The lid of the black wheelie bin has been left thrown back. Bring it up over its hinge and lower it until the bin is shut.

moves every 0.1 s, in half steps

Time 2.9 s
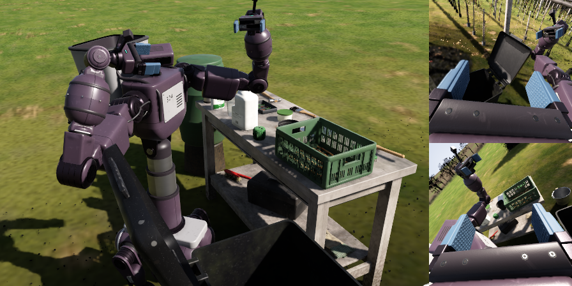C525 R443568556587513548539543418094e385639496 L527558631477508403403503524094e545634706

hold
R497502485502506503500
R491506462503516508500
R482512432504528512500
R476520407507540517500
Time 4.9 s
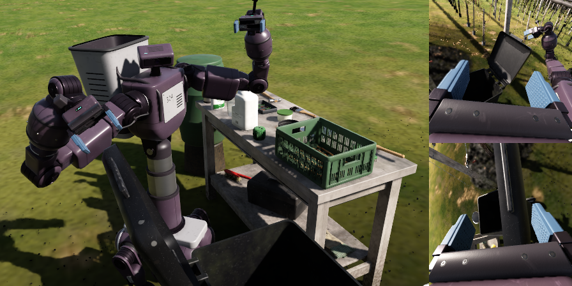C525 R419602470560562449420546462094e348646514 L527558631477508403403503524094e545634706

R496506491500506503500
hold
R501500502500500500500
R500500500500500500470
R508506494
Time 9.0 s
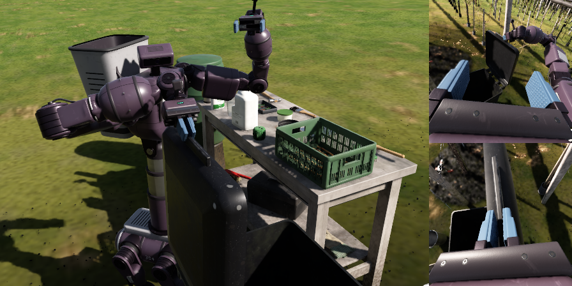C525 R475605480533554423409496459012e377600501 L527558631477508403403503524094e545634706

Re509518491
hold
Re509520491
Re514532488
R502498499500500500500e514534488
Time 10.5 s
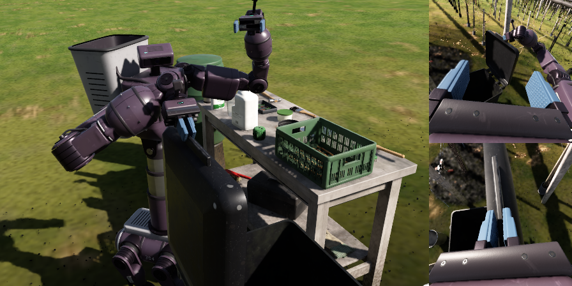C525 R475605480532554423409496459012e387622494 L527558631477508403403503524094e545634706

R528502512497500507500e510450500
R539502517496500508500e524444500
R541504517497500509500e539460497
R547506518495500511500e559492490
R552508522495500511500e575506489
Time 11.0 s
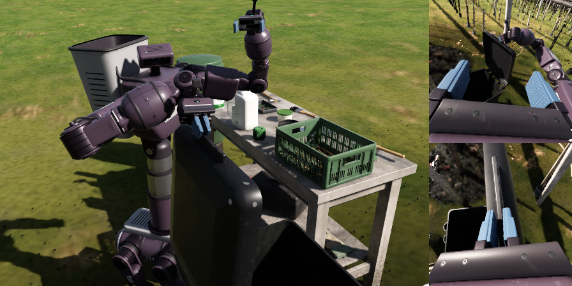C525 R486606484528554420410487459012e395612493 L527558631477508403403503524094e545634706

R560510526495500513500e582502492
R563512527495500513500e580496496
R564514529493500515500e579496498
R567518529493500515500e583494503
R571522531494500516500e583488508
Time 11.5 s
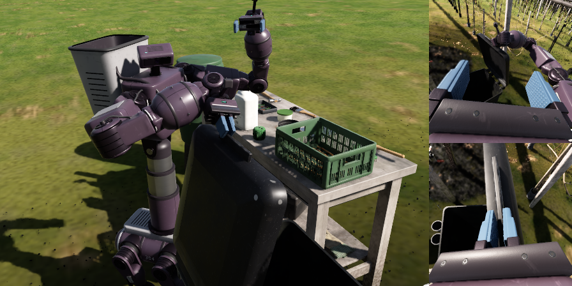C525 R503610492521552417412473461012e417612493 L527558631477508403403503524094e545634706

R575526533493500517500e585478514
R578530536493500517500e587472520
R581534536491500519500e589466526
R582540538492498520500e591470532
R584544539492500520500e593468540
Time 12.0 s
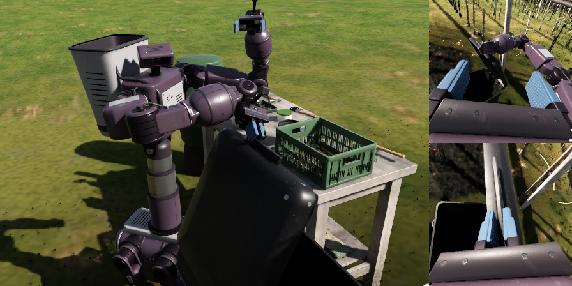C525 R525619502512549414418456463012e441604499 L527558631477508403403503524094e545634706

R584550539492500520500e594468547
R582554538492500520500e594472554
R580556537492500520500e591474561
R577560537492500520500e594476571
R569558532491500519500e585482573
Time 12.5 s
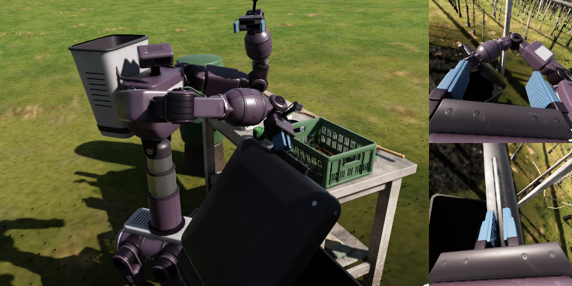C525 R547634511504543410428439468012e467597515 L527558631477508403403503524094e545634706

R559554529493500517500e575494569
R548546523495500513500e563498563
R535534519495500511500e546504548
R521522512e527508528
hold
